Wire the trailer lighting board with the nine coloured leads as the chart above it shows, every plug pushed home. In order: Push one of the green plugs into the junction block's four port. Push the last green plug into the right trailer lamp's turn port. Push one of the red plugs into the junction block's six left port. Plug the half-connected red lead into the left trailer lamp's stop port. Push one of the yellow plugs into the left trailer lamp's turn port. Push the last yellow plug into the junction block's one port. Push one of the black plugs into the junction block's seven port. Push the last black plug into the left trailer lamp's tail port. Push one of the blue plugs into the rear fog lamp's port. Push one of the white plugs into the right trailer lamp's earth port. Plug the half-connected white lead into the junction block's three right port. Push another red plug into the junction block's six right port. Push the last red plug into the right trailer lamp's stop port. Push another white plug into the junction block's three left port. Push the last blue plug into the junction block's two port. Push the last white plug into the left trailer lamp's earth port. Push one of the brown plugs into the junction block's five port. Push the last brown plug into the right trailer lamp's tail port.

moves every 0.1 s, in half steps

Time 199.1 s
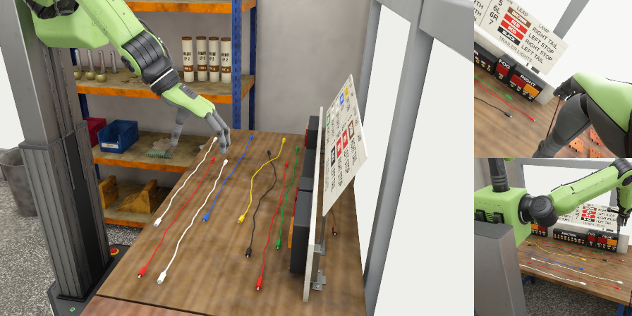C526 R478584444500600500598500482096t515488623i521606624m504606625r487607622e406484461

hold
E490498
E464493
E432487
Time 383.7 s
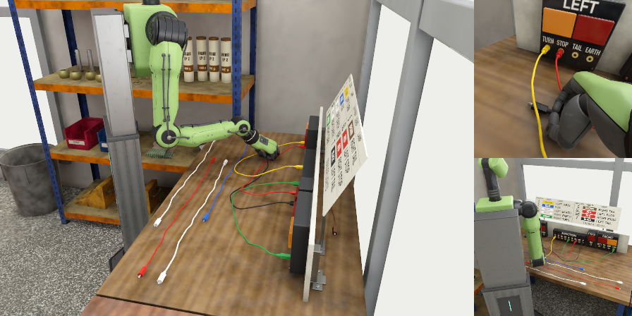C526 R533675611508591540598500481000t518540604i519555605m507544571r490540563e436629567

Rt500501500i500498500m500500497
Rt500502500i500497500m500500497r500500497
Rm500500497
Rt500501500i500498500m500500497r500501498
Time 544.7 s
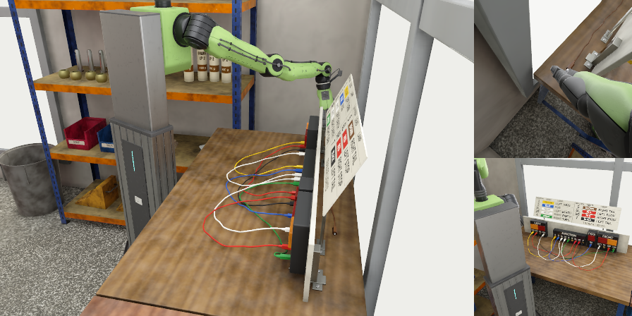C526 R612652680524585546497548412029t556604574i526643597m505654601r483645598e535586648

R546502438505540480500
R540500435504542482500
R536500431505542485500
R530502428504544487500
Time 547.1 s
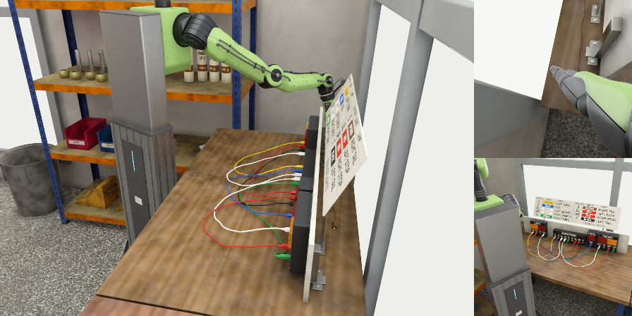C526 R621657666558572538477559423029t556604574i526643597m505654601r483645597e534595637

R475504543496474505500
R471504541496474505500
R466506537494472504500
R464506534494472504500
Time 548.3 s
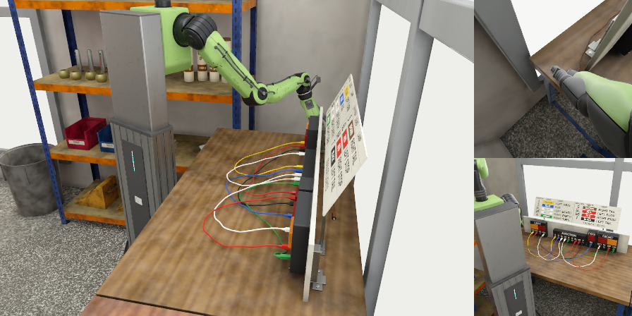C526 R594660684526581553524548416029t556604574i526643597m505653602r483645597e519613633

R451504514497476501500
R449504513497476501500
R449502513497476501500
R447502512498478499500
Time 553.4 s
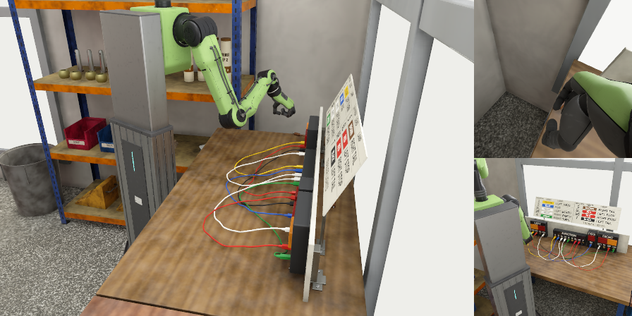C526 R555653676490595529598515484009t517529606i518563607m506543573r490540566e496628607

R499500497t500500501i499502501m500500501r500500501 B494500454
Rr500500501 B493500444
B493500444
R500500500 B494500453
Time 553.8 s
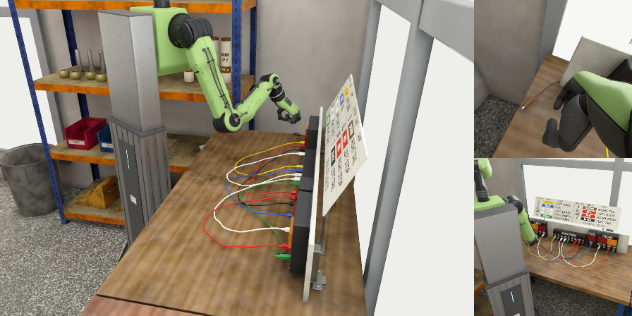C526 R558653654495595530594515470009t517530606i518565608m506543574r490540566e490628594

B497500470
R501500502
R501500504
hold
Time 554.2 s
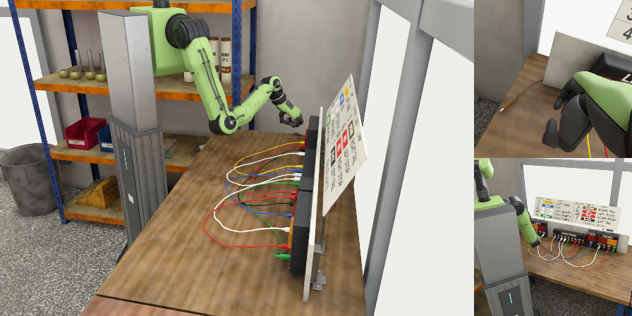C526 R559653646496595530592515465010t517529606i518565608m506543574r490540566e487628590

hold
hold
hold
hold
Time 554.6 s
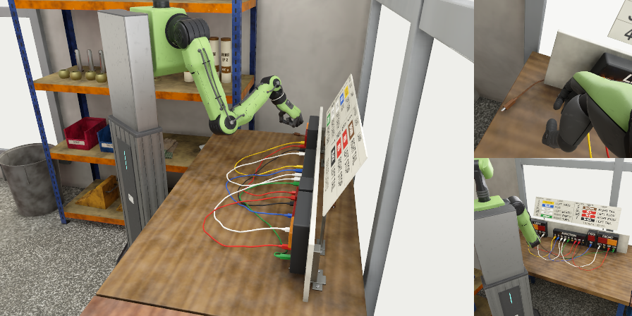C526 R559653647496595530593515465010t517529606i518565608m506543574r490540566e488628591

R505504505497490497500
R514510510491478494500
R536522521488466491500
R555534534485458486500
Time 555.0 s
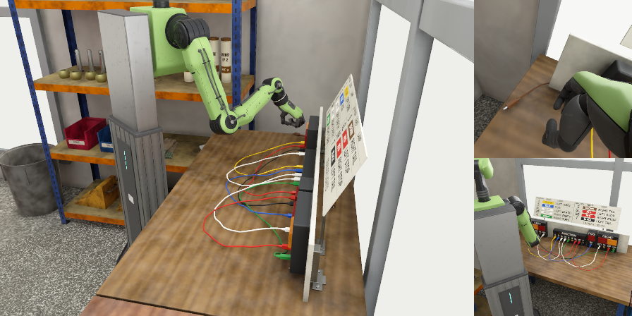C526 R562655648496597525597510478010t517529607i518565608m506543574r490540566e489628592

R566546541483454484500
R562550540483454484500
R543540527485464486500
R523528514490474489500
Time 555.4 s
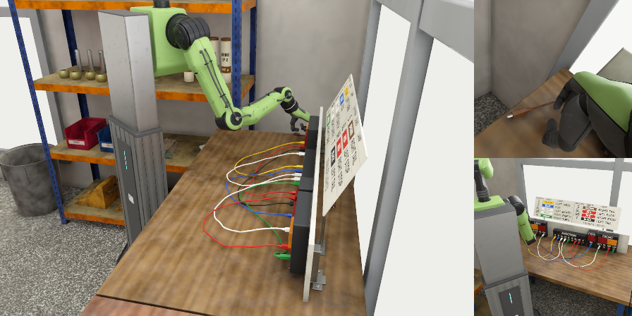C526 R575665656500599512600499509010t517529607i517565608m506543574r490540566e493627600

R509514504495486495500
R502504500499496498500
hold
hold
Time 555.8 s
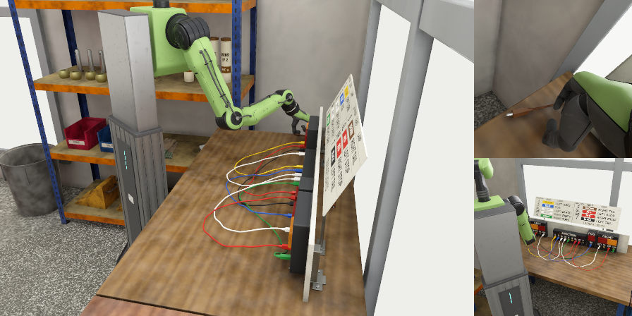C526 R576667656502599510599497515010t517529607i517565608m506543574r490540566e493627601

R499506520500496502500t500498500i500501500
R496514540499490504500
R495524546501490504500t500499500i500501500
R494532540501492504500
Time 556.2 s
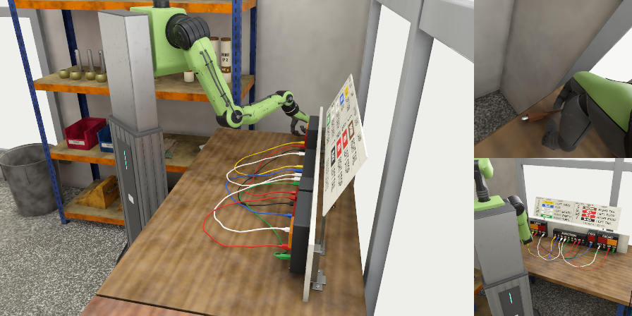C526 R575670664499599510598499521012t517528607i518566608m506543574r490540566e493627606

R497532522501494502500
R498526508t500504500i500496500
R499516498t500502499i500498499r500500499
Rt501505498i501495498m500500497r500500497
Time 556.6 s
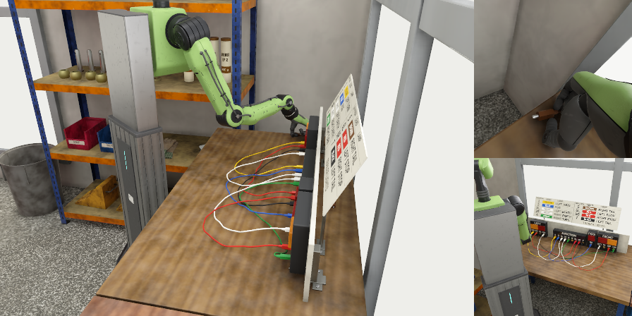C526 R574675665498599511597500523008t518530606i518564607m506543574r490540566e493627609

R497504495t501509496i502492496
R497502495t501511495i502489495m500500497r500500497
Rm500500497r500500497
R499500498t500505499i500495499m500500497r500500497
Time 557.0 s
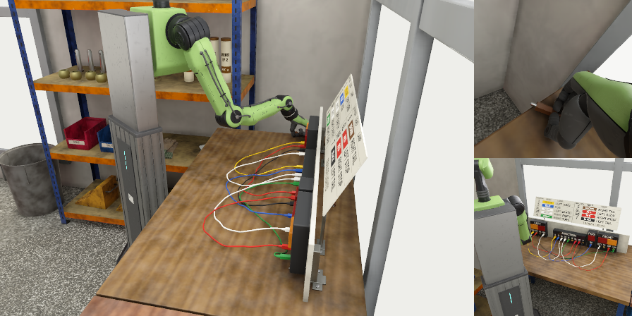C526 R574675665498599510597500522000t518538602i519556604m506543570r490540562e493627608

Rt500501501i500499501m500500497r500500497
Rt500500501i500500501m500500497r500500497
Rt500501501i500498501m500500497
Rt500502500i500497500m500500497r500501498
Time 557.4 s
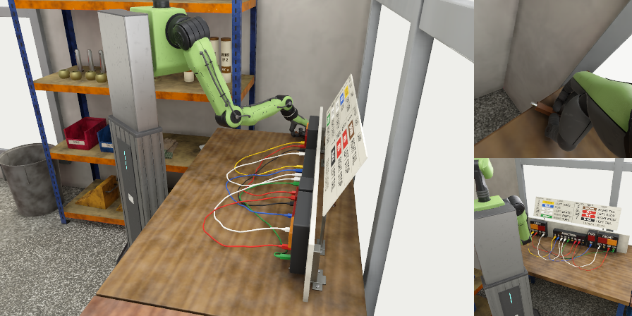C526 R574675665498599510597500522000t518538604i519556606m506543566r490540558e493627608

Rt500503500m500500497r500501498
Rt501505499i501495499m500501498
Rt501506498i501494498r500501499
Rt501507497i501493497m500501499
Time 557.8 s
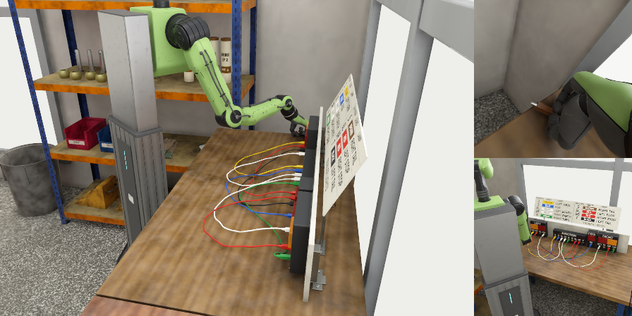C526 R574675665498599510597500522000t518539605i519556607m506544563r490542557e493627608

R499500498498498501500t501509495i502491495r500502499
R491482496492492500500t501510495i502490495
R479462493486484497500t501510495
R455450491482476498500t501507497i500493497
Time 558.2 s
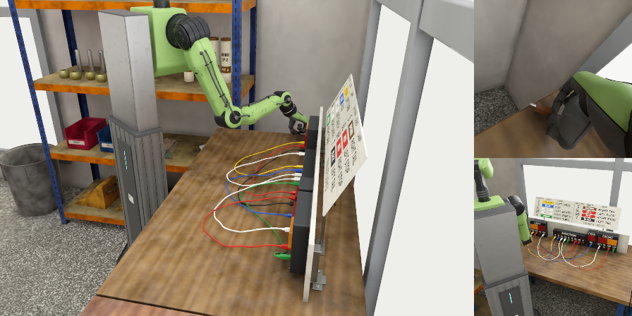C526 R571670663498600503595500530000t518540605i520555607m506545563r490543556e492627607

R433450487479472501500t500504499i500496498
R418460488478470505500i500495497
R415470487482472508500t501506497i501493496
R413480487483474510500t501508496i501492496
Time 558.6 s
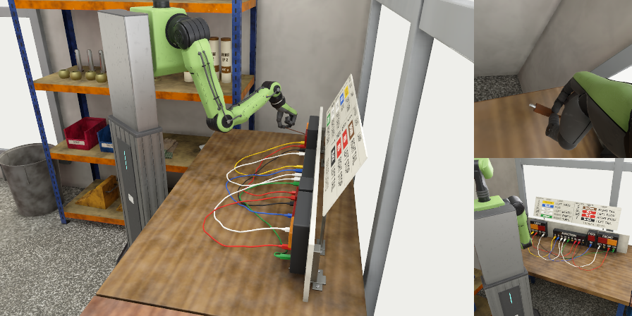C526 R554662659496599489587509549000t517539606i519555607m506545563r490543556e484630605

R411484484485476511500t502509495i502491495
R409488484486476513500t502510494i502490494
R408490481486476513500t502512493i502489493
R410492480488476514500
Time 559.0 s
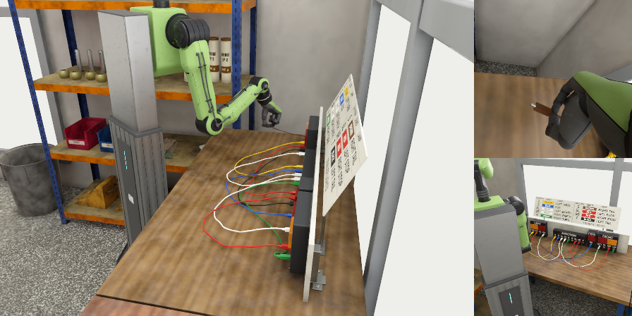C526 R535659655491597478576521562000t518540605i521555607m506545563r490543556e473633603

R410494480488476516500
R410494480490476516500
R411494478490474516500
R411496476489470518500
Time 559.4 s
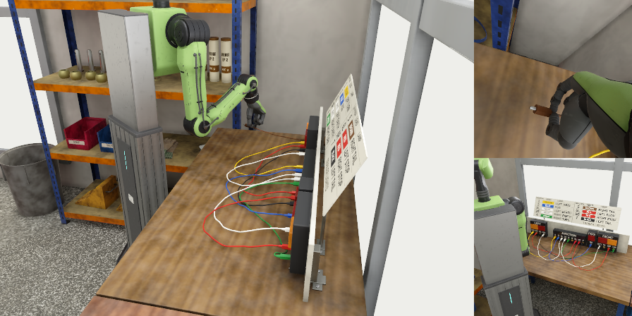C526 R516658649486594468560534573000t517540605i522555607m506545563r490543556e461634603

R417498477489466518500
R440498485491468512500
R467498494494474507500
R485500501497484503500t502509495i499491495
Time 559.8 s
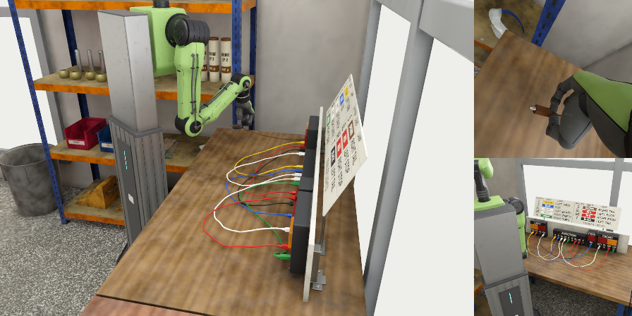C526 R505657646487591460540542582000t517540605i522555607m506545563r490543556e453633604

Rt501506497i498494497
Rt501505498i497495498
hold
hold
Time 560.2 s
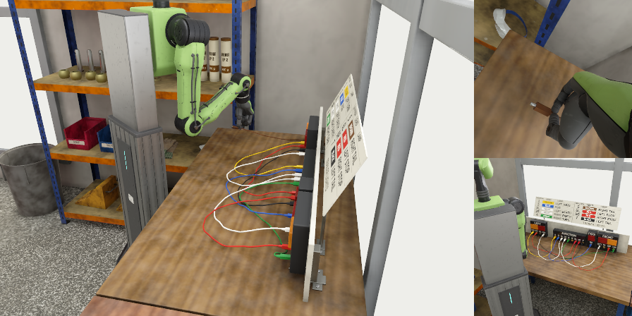C526 R504657646487591460539542582000t517540606i519555608m506545563r490543556e453633605

Ri501494497
hold
B495500503
B487500509
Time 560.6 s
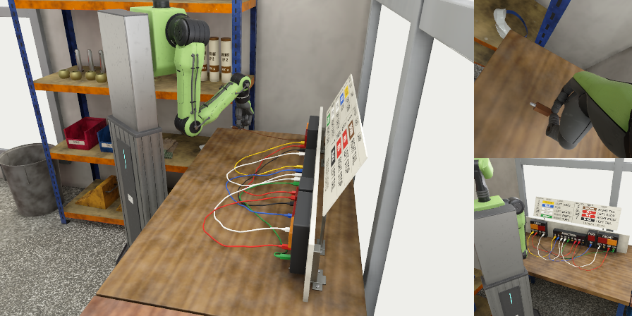C526 R504658646487591460539542582000t517539606i519555608m506545563r490543556e452633604

B477500516
B468499522
B459499528
B451499533
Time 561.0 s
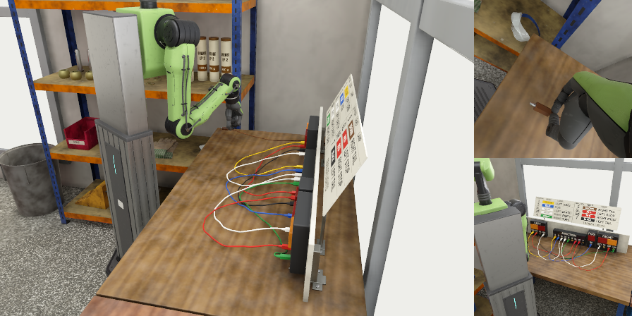C526 R491657643489591459533542585000t517539606i519555608m506545563r490543556e444633598

B444498537
B439498542
B434497545
B431497547
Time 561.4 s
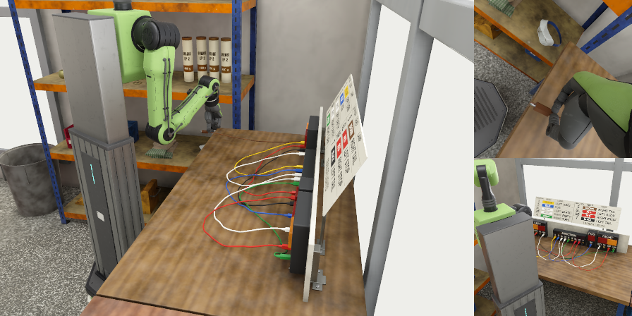C526 R468657634495591458522542588000t517539606i519555608m506545563r490543556e428633584

B430497548
B429497547
B430497548
B432497547
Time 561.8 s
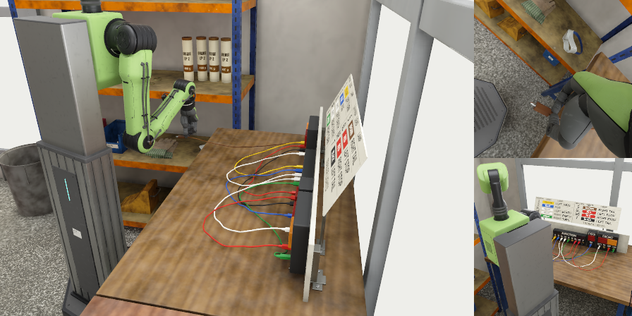C526 R445657620501591458509542590000t517539606i519555608m506545563r490543556e412633565

B436497544
B441497540
B447498535
B454498529
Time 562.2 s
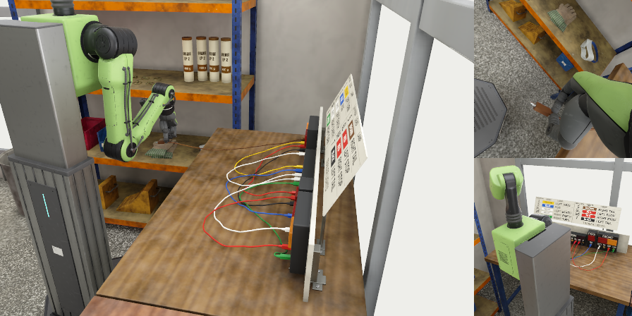C526 R427657606506591458498542591000t517539606i519555608m506545563r490543556e401633548

B462499525
B471499519
B481499513
B490499507
